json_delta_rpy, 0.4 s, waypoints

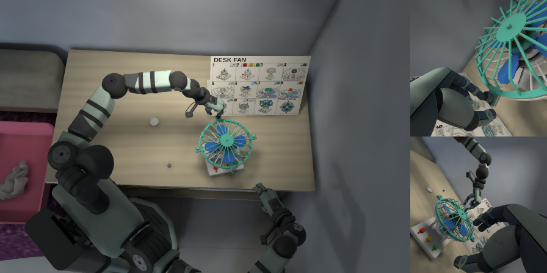R 456 -329 311, 14 36 -92, 33 86 39, 52, tips 13 7 105, 20 72 105, 6 72 105, -8 34 55. L 612 36 187, 3 -2 -100, -64 76 -4, 10, tips 13 -22 104, 13 -54 104, 5 -36 62, -8 -34 55. Base. Camera 80 -349 1580, 29 23 -93, 72 -70 5

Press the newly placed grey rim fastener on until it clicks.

{"right": {"position": {"x": 2.4, "y": -0.4, "z": -1.1}, "rotation": {"roll": 0.0, "pitch": 0.1, "yaw": 0.0}, "thumb": {"thumb_x": 0.3, "thumb_y": -0.1, "thumb_z": -0.1}, "index": {"index_x": 0.0, "index_y": 0.1, "index_z": 0.3}, "middle": {"middle_x": 0.0, "middle_y": 0.2, "middle_z": 0.0}, "ring": {"ring_x": 0.0, "ring_y": 0.2, "ring_z": -0.8}}, "left": {"position": {"x": -3.2, "y": 1.0, "z": -1.4}, "rotation": {"roll": 1.4, "pitch": 1.6, "yaw": -0.2}, "grip": 0.19, "thumb": {"thumb_x": -0.1, "thumb_y": 0.1, "thumb_z": 0.0}, "index": {"index_x": -1.0, "index_y": -9.1, "index_z": 2.0}, "middle": {"middle_x": -0.1, "middle_y": 0.0, "middle_z": 0.1}, "ring": {"ring_x": 0.0, "ring_y": 0.0, "ring_z": 0.1}}}
